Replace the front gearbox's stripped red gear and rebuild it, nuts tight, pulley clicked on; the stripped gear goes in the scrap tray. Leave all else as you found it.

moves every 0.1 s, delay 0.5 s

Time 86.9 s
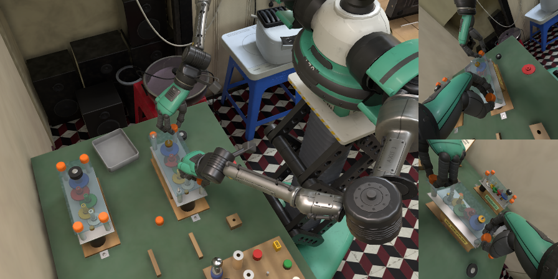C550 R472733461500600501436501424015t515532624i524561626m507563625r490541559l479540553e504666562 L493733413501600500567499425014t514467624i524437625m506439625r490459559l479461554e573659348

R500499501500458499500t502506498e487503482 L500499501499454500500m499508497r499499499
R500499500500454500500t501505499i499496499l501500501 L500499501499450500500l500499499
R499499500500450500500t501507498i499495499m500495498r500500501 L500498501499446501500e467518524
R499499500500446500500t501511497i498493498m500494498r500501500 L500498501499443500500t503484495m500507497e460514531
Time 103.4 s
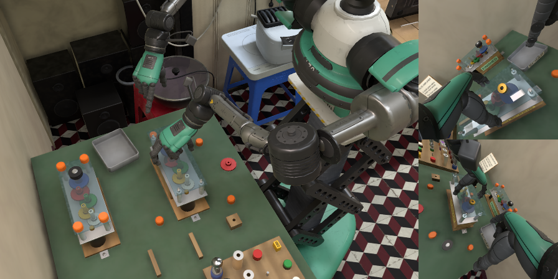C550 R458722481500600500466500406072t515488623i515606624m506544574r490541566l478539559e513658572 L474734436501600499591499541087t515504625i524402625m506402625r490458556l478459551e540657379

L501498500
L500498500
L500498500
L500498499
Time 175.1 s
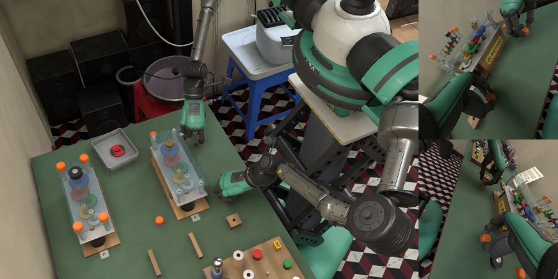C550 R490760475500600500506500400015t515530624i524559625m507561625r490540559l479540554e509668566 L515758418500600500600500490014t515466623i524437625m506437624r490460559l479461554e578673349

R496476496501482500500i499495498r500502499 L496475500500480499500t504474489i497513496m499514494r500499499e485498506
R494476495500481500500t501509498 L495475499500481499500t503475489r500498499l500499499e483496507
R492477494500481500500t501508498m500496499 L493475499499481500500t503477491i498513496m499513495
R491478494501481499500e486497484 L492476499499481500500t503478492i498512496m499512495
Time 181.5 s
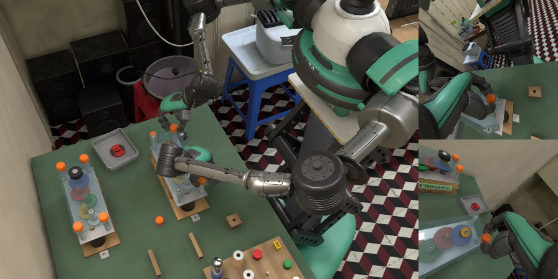C550 R472734461500600500403500525024t516526625i525564626m507566625r490543556l478542551e494676540 L493733414501600499467499406023t515471623i524434625m506434624r490457556l478458551e554661362

R499499501499465500500l501499503 L500499500500466500500l500501501e503466499
R499499500499470500500t499500500r500501503l500500502e505487510 L500500500500471500500m500499501r500503504l501502505e500472502
R499499500499473500500r500500502 L501500500500473500500t500501500e501483501
R499499500500473500500r500500502l500500502 L501500500500472500500r500501506l501501503
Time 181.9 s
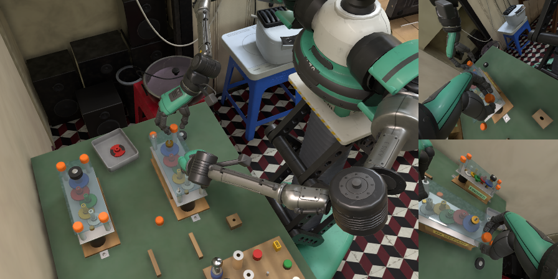C550 R473734461501600501412501453028t516525625i524569626m507569625r490541559l478540553e500667557 L494733413501600499540499408023t515472623i524434625m506433625r490457556l478458551e567654351

R499500501500470500500r500500502 L501499500500469500500l500500502
R500501501500468500500l501500502 L500500500500467501500r500499503
R499499500500467500500 L499499500499466501500l500500502
R499499499500464500500 L498499500499463501500
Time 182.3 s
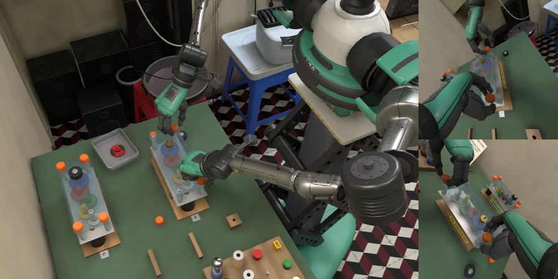C550 R473734461500600500442501419028t515525625i524568626m507569625r490540564l478540557e503662562 L494733414501600500575499434026t515474624i524433625m506433625r490460561l478461555e568644351

R499500499500460500500 L498499500500460501500l501500501e486516508
R500500500499457500500 L499499500500458500500r500500501l501500501
R500499500499451500500 L499499501500452500500
R500500499500446500500e479508462 L499500501499446500500l500500501e463517529
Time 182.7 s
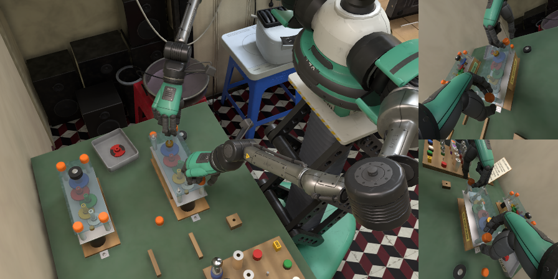C550 R472734462500600501482501402028t515525625i524568626m507569625r490540566l479539559e502660561 L494732414501600500596499474027t514474624i524433625m506432626r490460565l478461557e570649350

R500500498500442500500 L499501501499442500500
R499500499500442500500 L499500501499442499500e465519536
R499500499501445500500 L500500501500446499500
R500500499501453501500t500503500i500496500m499497500 L500500501499453499500t501499501i500501501m500503500e475507531
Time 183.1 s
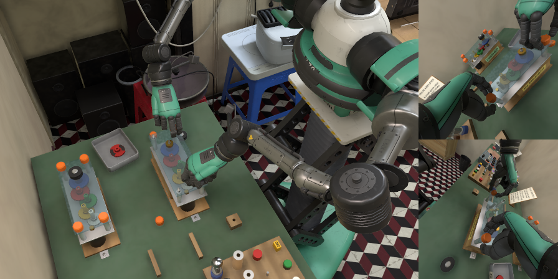C550 R472733462500600500542500409028t515525625i524568626m507569625r490540566l479539559e497663553 L494732414500600501594500534027t514474624i524433625m506432626r490460566l479461559e562656354

R501500499501471501500t500506500i500494500m499495500e493497474 L501501501499471499500t501497501i500503501m500506500
Ri500494500m500495500 Lt500496500i500504500
Rt500502500i500498500m500498500 Lt500495500i500506500m500504500
R500500501500505500500t501508497i499495498m500497498r500500499l500500499 L501499500500505500500t500495499i500503499m500502499
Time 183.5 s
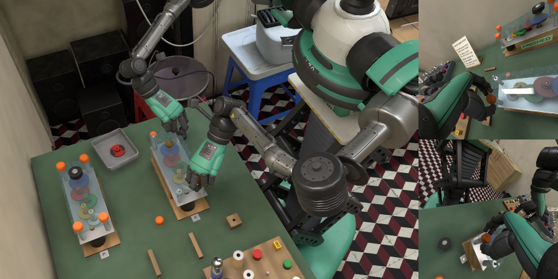C550 R472733461501600499594499467028t515525625i524568626m507569625r490540566l479539559e489666534 L493732414499600501541500591027t514474624i524433625m506432626r490460566l479461559e549664368

R500500501500524500500t502518494i499490497m500493497r500500497l500500497 L501499500500524500500t501485496i499507498m499507497r500500498l500500498e508487487
R501499501500544500500t503524492i498488496m500491496 L501500500500544500500t502477492i498511496m499511495r500500497l501500497
R502498502500555500500t504524491i498487495m499491496r500500497l501500497 L501500500500555500500e525477468
R502499502500557500500m499491496r500500497l501501498 L502500500501557500500t502477491i499511496m500510495r500500497l501499497
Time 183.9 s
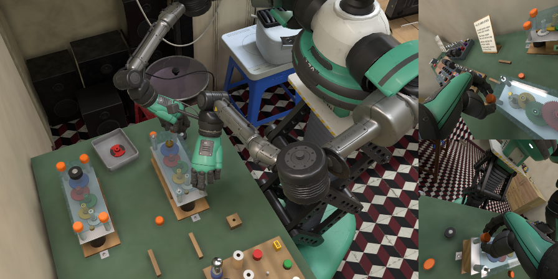C550 R472733461500600500600500492019t515529625i524563626m506564625r490540566l479539559e487665528 L493732414500600500516500599020t515472625i524437626m506437626r490460566l479461559e545664373

R502498501499556500500t505522492i498488496m499492497l501501498 L502499499501557500500t502479492m500509496r500500497e535481468
R502498501499554500500t506520493i498489496r500500497l500500498 L501499499501556500500t501480493l500500498
R503498501499550500500t505519493m500493497l500500498 L501499500500554500500t501482494i498511497r500500497l500500498e532482477
R503499501499546500500t505517494i499489496m500494497r500501497l500500498e515488525 L502499500501550500500t500482494i498510497m500508497l500500498
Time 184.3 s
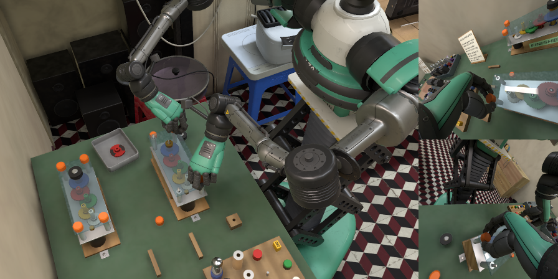C550 R472734461500600500583501444015t513532624i524562625m506561624r490540563l479540556e491665540 L493733414500600500563500578015t515469624i523438625m506440625r490460563l479461557e551658364

R503499501499543500500t504516494l500501498 L502500500501546500500t500484495r500499497l500499498
R503498500499539499500i499490497r500501498 L502500500501541499500t500485496i498509497m500508497l500499498
R504498500499532500500r500501498l500501499 L502500500501533499500t500487496m499507497e496473505
R503498500499526500500t505518494i498489496m500493497l500501499 L503500500501526499500t501488496i498508497r499499499l500499499
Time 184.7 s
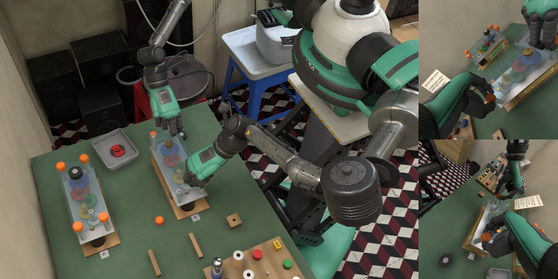C550 R472734461500600501522501402015t514532624i523563625m505561624r490540559l479540554e499662556 L493732414501600499600500509015t516469624i524438625m506439625r490460560l479460554e564651353

R503498500499523500500 L502500500501522500500t501489497i499507498m500506498
R503498499500523500500t505519494i497487496m500492497r499502499 L502500500500521500500t501490497i499508498r500499499e498503500
R503498499500525500500t505519493 L501500500500522500500t501487496i499509497m500508497r500498499e507527491
R503498498500527500500 L502500500501525499500t501488496m500507497e511542488
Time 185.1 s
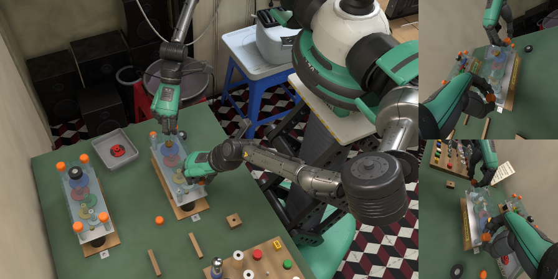C550 R472734462500600501468501405015t514532623i524563625m505562624r490541557l478541552e502659562 L493732414501600499588499453015t515468624i524438625m506439625r490459557l478459551e567641352

R503498499500530500500 L502500500501528499500t501487496
R503498499500540500500t504518494 L502500500501537499500i499508498
R502498499500549500500 L501499500501546500500t502486496m499508497
R502498498500555500500t503516495i499487496m500493497e478517457 L501499500501553500500t502485496i498509498
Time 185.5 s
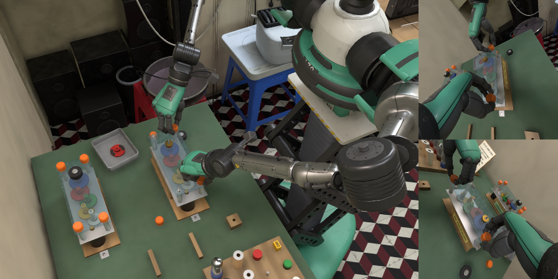C550 R472734462501600500438501421015t514533624i523563625m506562624r490543556l478542551e503661562 L493732414500600499569499428016t515469624i524438625m506439625r490458556l478458551e567642352

R501498498501558500500i499488496 L501499500501556500500i498509497
R500498498501558501500t503515495m500494498 L501499501500557500500t502486496
R500498499501552501500t502511497i499493498m500496499 L500499501500552500500t501491497i499506498m500505498e464505535
R500498499500532501500t501504499i499499500m500499500 L501499500500532499500t500497500i500501500m500501500
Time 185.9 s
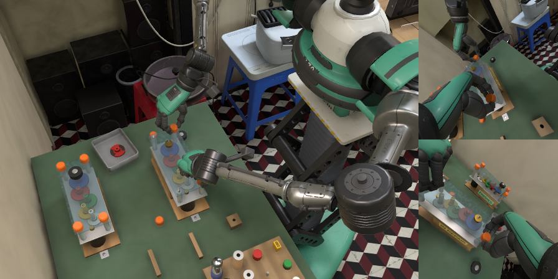C550 R472734462501600500406501465015t515533624i523563626m506562624r490543556l478542551e499666555 L493732413500600499525499403016t515469624i524438625m506438625r490457556l478458551e565656352

R500498499500512500500t501500500i500501500m500501500 L501499500t499500500i500499500m500499500
Rt501500500i500502500m500502500 Lt500501500i500498500m500498500
Rt501499500i500503500m500503500 Lt500501499i500498500m500497500
Rt501499500i500503500m500503500 Lt500501499i500497500m500497500
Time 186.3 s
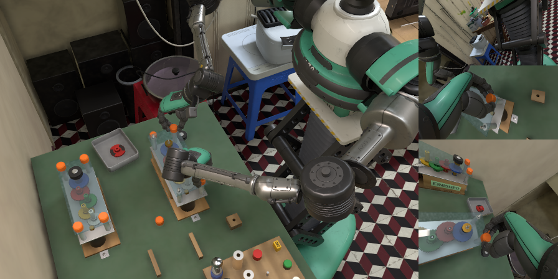C550 R472734461500600500409500542015t514531624i524562625m506561624r490543556l478542551e492675536 L493733414500600500450500413016t515469624i524438625m506439625r490457556l478458551e551662365

Rt501497500i500504500m500503500 Lt500503500i500495500m500495500r500501502l500501501
Rm500501500 Lr500502503l500502504
Rr500499501l500500501 Lt501502500i500498500r500502507l500501503
R501500500500488500500t500499500m500501500r500498504l500498504 L500500500500488500500r500500504l501501505
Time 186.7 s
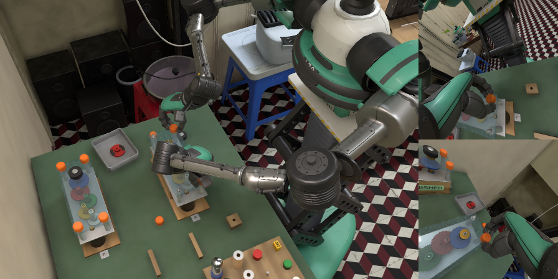C550 R473733461500600500414500551019t514530624i524565626m506564625r490543556l478542551e491676533 L493732414501600500441500419021t514472625i524436625m506437625r490457556l478458551e549662367

R501500500500470500500t500499500r500499503l500499503e503486525 L500500499500469500500r500500503e521497478
R501499501500454501500i500499500m500502501r500499506l501498505 L501500499499454501500r500500502l500500503
R502499501500446501500t500499500l500500503 L502499499499446501500l500500502e539490466
R503499501500445500500l500500503 L503499500500445500500r500500502l500500502
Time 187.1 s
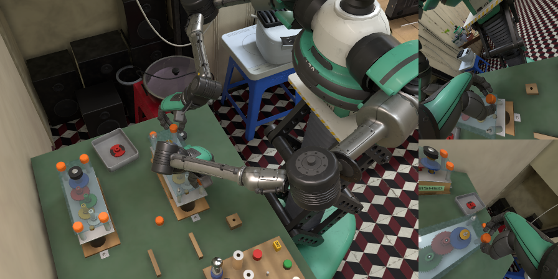C550 R472733461500600500414500551025t515527624i524569626m506566625r490543556l478542551e491676533 L493732414501600500442500419028t514475624i524432626m506432625r490459560l478460554e549662367

R501499501500447500500r500500502l500500502 L502499501501447500500e529479479
R500499501499452500500r500500502 L501500501500452501500r500500502
R500499501499461500500r500500502 L500500500500461501500r500501501e510467494
R500500501499469500500l501500501 L501500500500469500500r500501501
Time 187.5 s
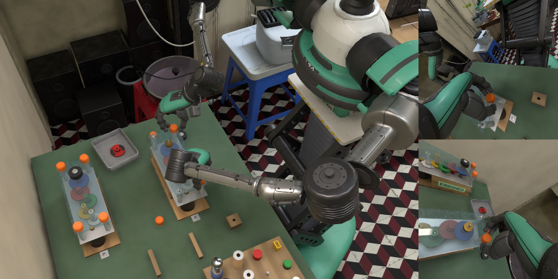C550 R472734461500600500400500497027t515526624i524568626m506568625r490541562l478540556e495669547 L493733413500600499494499400028t515475624i524432625m506432625r490459563l478460558e560660356

R500500500499472500500r500499501e504488508 L500500500500472500500e499478502
R499500500499473500500l501499501 L501500500500473500500
R499499500500471500500 L501500500500471500500
R500499500500469500500 L500500500500468500500m501500500
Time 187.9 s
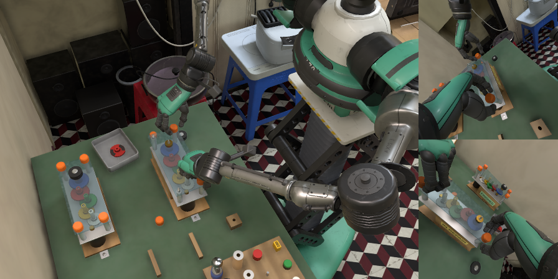C550 R473733461500600501424501435027t515526624i524568626m506568626r490541565l478540558e501663560 L494733413500600499558499419028t515475624i524432625m506432625r490459566l478460559e568649350

R499500500500467500500 L499500500500466501500
R499500500500466500500 L498499500500464501500
R499500500500463500500 L498499500500462501500
R500499500500460500500 L499499500500461500500e483516511
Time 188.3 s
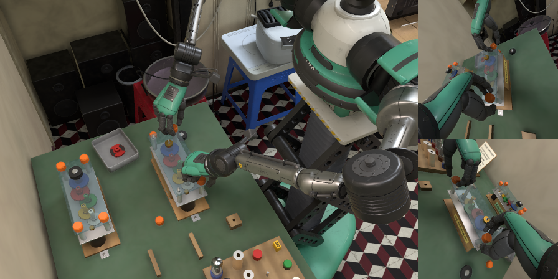C550 R473733462500600501456501410027t515526624i524568626m506568626r490540566l479539559e502659562 L494733414501600500585499447028t515475624i524432625m506432625r490460566l478460559e569644351

R500500500500455500500 L499500501499456500500
R499500499500449500500 L499500501499449500500e466514524
R499500499500444500500e479507458 L500500501500444500500
R499500499500441500500 L499500500500442499500
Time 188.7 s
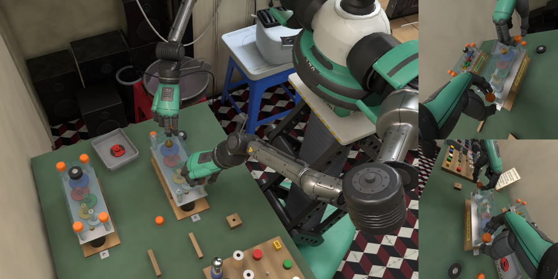C550 R472733462500600501502501400027t515526624i524568626m506568626r490540566l479539559e500659559 L494732414500600500600500495028t515475624i524432625m507432625r490460566l478460559e568653350

R500499499500443500500 L499499501499443499500
R501500499500447500500e486502453 L500501501499447499500e471515535
R500500499501461501500t500505500i500494500m500494500 L501500502499461499500t500496500i500505500m500505500e478501527
R500500500501481501500 L500499501499481499500
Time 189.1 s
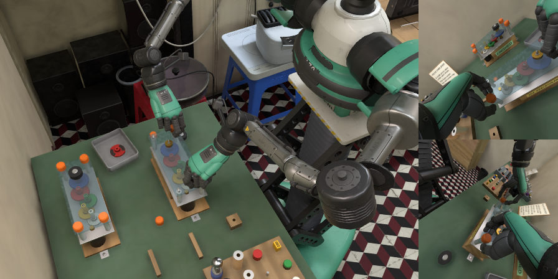C550 R472734461500600501566500425027t515526624i524568626m506568626r490540566l479539559e493662546 L494732414500600501580500560028t515475624i524432625m507432625r490460566l478460559e557659359

Rt500505500i500495500m500494500 Lt500496500i500506500m500505500
Rt501504499i499497499m500497499 L501500500500501500500t500496500m500503500
R500500500500513500500t502515495i499492497m500494496r500501498l500500498 L501500500500514500500t500494499i500503499m499503499
R500500501500535500500t503523492i498489496m500491495r500500497l501500497 L501500500500535500500t501482494i498509496m499509495r500500497l501500498e512485481
